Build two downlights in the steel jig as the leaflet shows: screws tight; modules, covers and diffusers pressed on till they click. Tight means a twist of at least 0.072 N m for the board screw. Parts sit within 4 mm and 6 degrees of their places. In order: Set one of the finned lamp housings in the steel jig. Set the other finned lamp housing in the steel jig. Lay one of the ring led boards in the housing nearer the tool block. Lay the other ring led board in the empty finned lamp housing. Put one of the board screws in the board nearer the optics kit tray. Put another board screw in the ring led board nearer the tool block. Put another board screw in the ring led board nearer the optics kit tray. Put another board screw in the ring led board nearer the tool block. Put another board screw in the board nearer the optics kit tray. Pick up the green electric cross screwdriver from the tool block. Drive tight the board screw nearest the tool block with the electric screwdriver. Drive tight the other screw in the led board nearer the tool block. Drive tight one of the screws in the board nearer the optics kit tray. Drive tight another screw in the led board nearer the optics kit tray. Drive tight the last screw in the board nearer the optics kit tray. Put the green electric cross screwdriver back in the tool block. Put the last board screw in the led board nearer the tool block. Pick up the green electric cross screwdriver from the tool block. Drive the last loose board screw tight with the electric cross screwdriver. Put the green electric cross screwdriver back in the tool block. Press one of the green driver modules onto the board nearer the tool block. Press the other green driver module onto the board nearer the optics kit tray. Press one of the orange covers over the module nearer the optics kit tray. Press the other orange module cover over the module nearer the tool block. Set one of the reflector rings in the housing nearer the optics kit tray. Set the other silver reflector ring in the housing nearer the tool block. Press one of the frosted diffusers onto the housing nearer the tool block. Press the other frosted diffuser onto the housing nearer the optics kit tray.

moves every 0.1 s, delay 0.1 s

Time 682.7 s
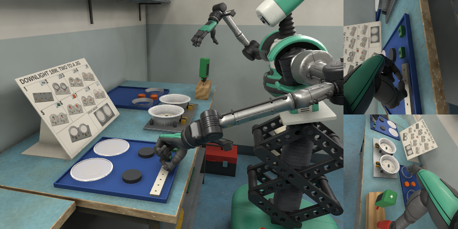C521 R548541610500600499428500431096t515463606i521629607m504631608r487631604l469624584e621550647 L491607418445581480534500406000t518465607i519445608m507456568r490459560l478460555e600534395

hold
hold
hold
L500500500
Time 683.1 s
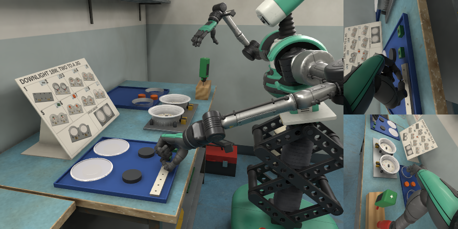C521 R548541610500600499428500431096t515463606i521629607m504631608r487631604l469624584e621550647 L491607418442579479534500406000t518465607i519446608m507456568r490459560l478460555e601534395

hold
L500501500
hold
hold
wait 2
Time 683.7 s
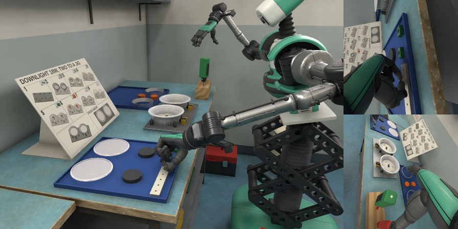C521 R548541610500600499428500431096t515463606i521629607m504631608r487631604l469624584e621550647 L491607418442579479534500406000t518465607i519446608m507456568r490459560l478460555e601535395

L500500500
hold
hold
L500500500
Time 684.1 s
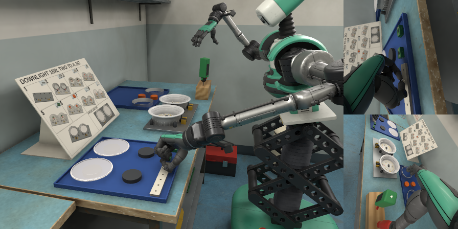C521 R548541610500600499428500431096t515463606i521629607m504631608r487631604l469624584e621550647 L491607418442579479534500406000t518465607i519446608m507456568r490459560l478460555e601535395

hold
hold
L500500500
hold
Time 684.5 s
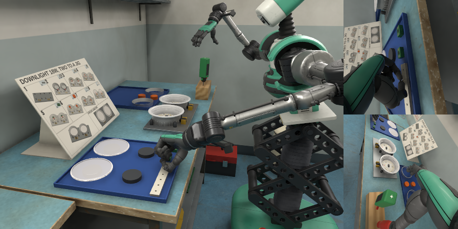C521 R548541610500600499428500431096t515463606i521629607m504631608r487631604l469624584e621550647 L491607418442579479534500406000t518465607i519446608m507456568r490459560l478460555e601535395

hold
hold
L500500500
hold
hold
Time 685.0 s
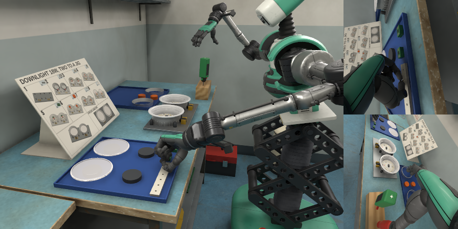C521 R548541610500600499428500431096t515463606i521629607m504631608r487631604l469624584e621550647 L491608418442579479534500406000t518465607i519446608m507456568r490459560l478460555e601535395

L500500500
hold
hold
hold
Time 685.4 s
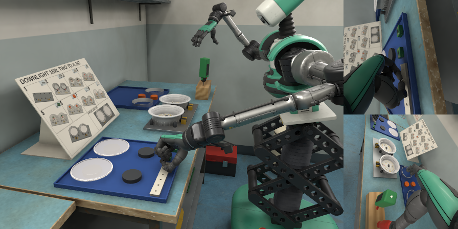C521 R548541610500600499428500431096t515463606i521629607m504631608r487631604l469624584e621550647 L491608418442579479534500406000t518465607i519446608m507456568r490459560l478460555e601535395

hold
hold
L500501500
L501501500
hold
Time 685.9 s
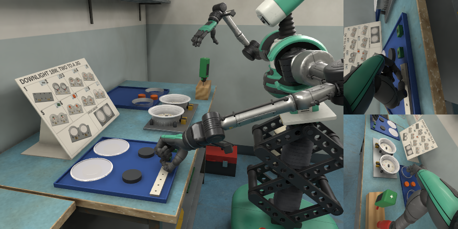C521 R548541610500600499428500431096t515463606i521629607m504631608r487631604l469624584e621550647 L491608418442579479534500406000t518465607i519446608m507456568r490459560l478460555e601535395

hold
hold
hold
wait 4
L501500500
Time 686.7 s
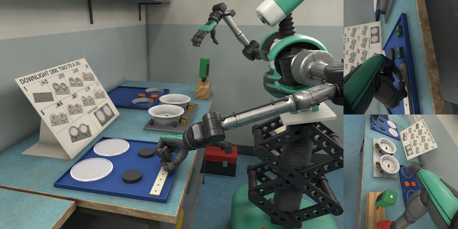C521 R548541610500600499428500431096t515463606i521629607m504631608r487631604l469624584e621550647 L491608418442579479534500406000t518465607i519446608m507456568r490459560l478460555e601535395

hold
hold
hold
hold
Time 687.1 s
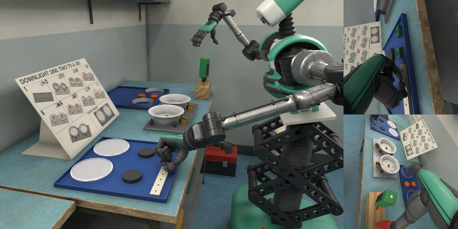C521 R548541610500600499428500431096t515463606i521629607m504631608r487631604l469624584e621550647 L491608418442579479534500406000t518465607i519446608m507456568r490459560l478460555e601535395

hold
hold
hold
Lt501497498i500502499
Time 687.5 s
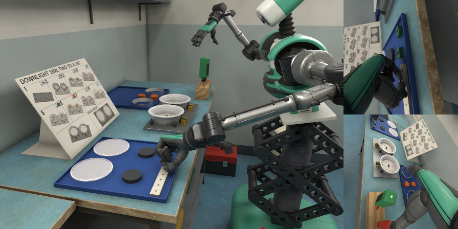C521 R548541610500600499428500431096t515463606i521629607m504631608r487631604l469624584e621550647 L491608418442579479534500406000t518465607i519446608m507456568r490459560l478460555e601535395

L501500500
hold
hold
hold
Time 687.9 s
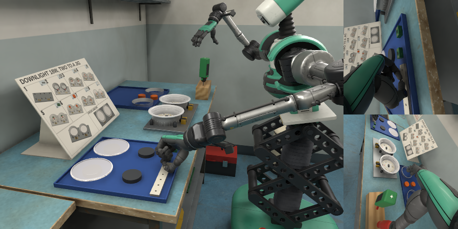C521 R548541610500600499428500431096t515463606i521629607m504631608r487631604l469624584e621550647 L492608418442579479534500406000t518464606i519445608m507456568r490459560l478460555e601535395

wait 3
Lt500499500i500501500
Lt499500500i500501500
Lt500501500i500499500
Lt500502500i500498500
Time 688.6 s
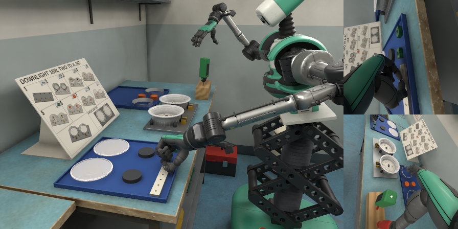C521 R548541610500600499428500431096t515463606i521629607m504631608r487631604l469624584e621550647 L492608418442579479534500406000t518465606i519445608m507456568r490459560l478460555e601535395

Lt501503500i500497500
Lt500504500i499496500
Li499495500
hold
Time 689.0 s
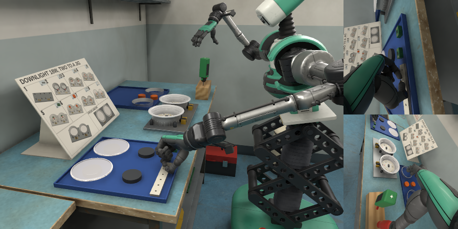C521 R548541610500600499428500431096t515463606i521629607m504631608r487631604l469624584e621550647 L492608418442579479534500406003t518467606i519443608m507456568r490459560l478460555e601535395

Lt500501500i500499500
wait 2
Lt500499500
hold
L500499500
Lt500499500
Li500498500m500500502r500500502l500500502
L500498499m500501504r500501503
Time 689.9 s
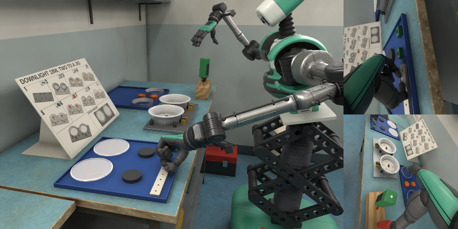C521 R548541610500600499428500431096t515463606i521629607m504631608r487631604l469624584e621550647 L492608418442579479534500406005t518468606i518440608m507456568r490459560l478460555e601535395

L500497499m500501505r500502503
L500495500r500501503l500500502
L500494501m500500503
L500493500r500500502l501500501
